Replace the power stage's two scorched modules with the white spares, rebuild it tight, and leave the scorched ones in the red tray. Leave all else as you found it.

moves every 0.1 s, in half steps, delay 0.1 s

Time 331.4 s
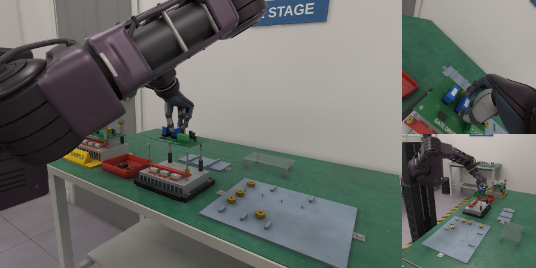C514 R484541428500600501555499584024t513521604i520558605m505558605r492535547l482535543e512476358

hold
hold
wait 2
R497500498500502500500t500514496i500492498r499501499
R497504498498502499500
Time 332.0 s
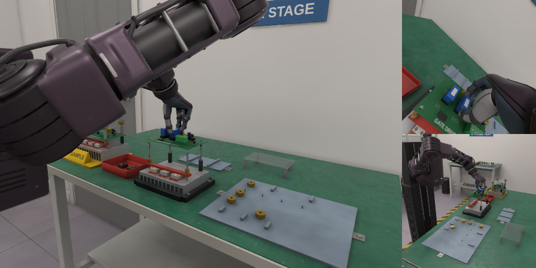C514 R483542426500600500555500584024t513521604i520558605m505558605r492535547l482535543e512475357

R498506499
hold
R497504501
R498504499
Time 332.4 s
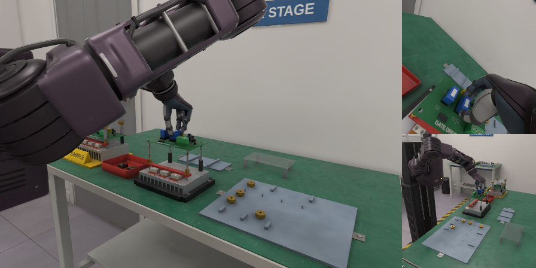C514 R483543426500600499555500583024t512521604i521558605m505558605r491536547l482535543e512476358

R497504498
R498504499
R496504500
R497504501
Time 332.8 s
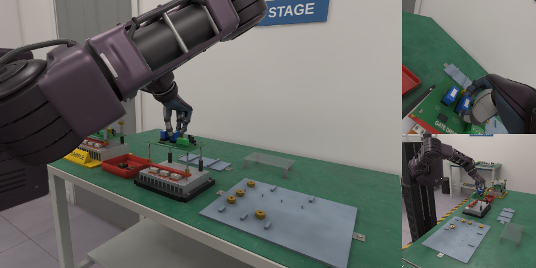C514 R483544426500600500555500583024t511521604i521558605m505558605r491536547l482535543e512476358

R497498501t503515497
hold
hold
hold
hold
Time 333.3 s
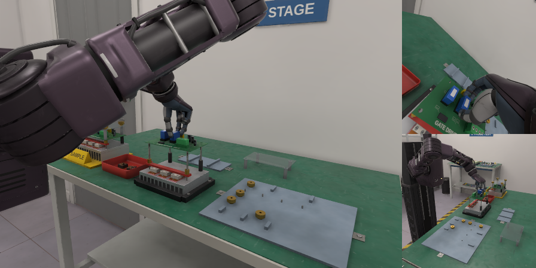C514 R483544426500600499555500583024t512521605i521558605m505558605r491536547l482535543e512476358

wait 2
R499500502
R498500503
R496500502
R493500500
R492500498
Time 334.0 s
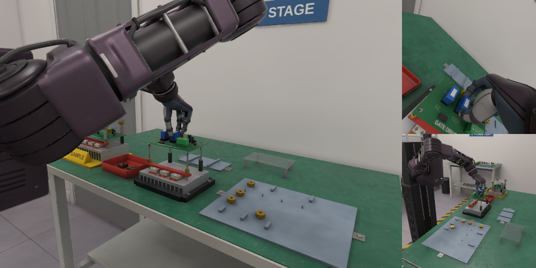C514 R483544427500600499555500583024t512521605i521558605m505558605r491536547l482535543e512476358

R495500497
R498500496
R500500496
hold
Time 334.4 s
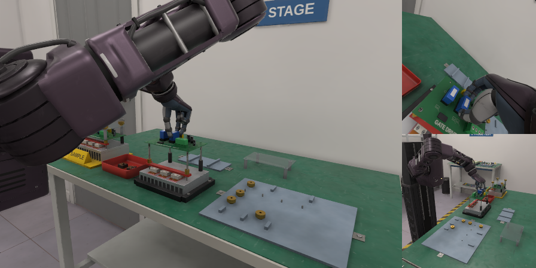C514 R483544426500600499555500583024t512521605i521558605m505558605r491536547l482535543e512476358

R501502498
R502502501
R502502504
R500502504
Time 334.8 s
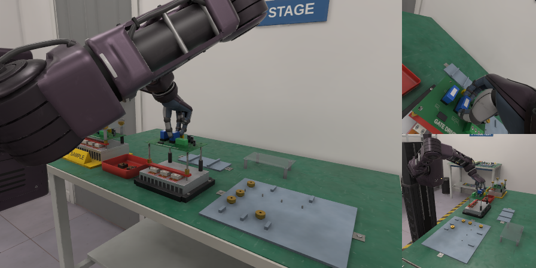C514 R483544426500600499555500583024t513521605i521558605m505558605r491536547l482535543e512477358

R497500505
R494498503
R493498500
R496502500
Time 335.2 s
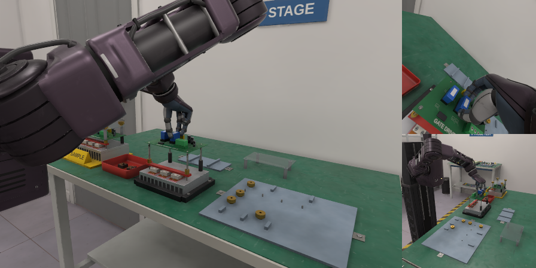C514 R483544426500600499555501583024t513521605i521558605m505558605r491536547l482535543e512477358

R498504496
R499504497
R498504499
R497504501
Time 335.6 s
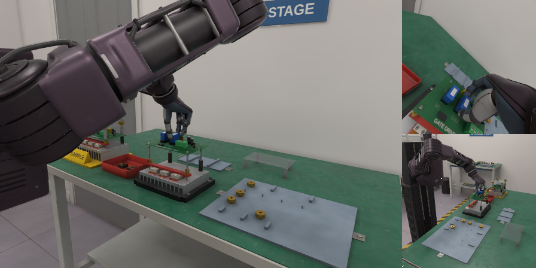C514 R483545426500600499555500583024t513521605i521558605m505558605r491536547l482535543e512477358

R496504500
hold
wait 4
R499500502
R499502502
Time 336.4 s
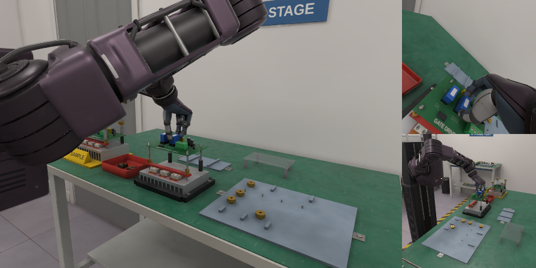C514 R483546426500600499555500583024t513521605i521558605m505558605r491536547l482535543e512478359

hold
R496502500
Rt501516495i498493498m500495498
R494500499
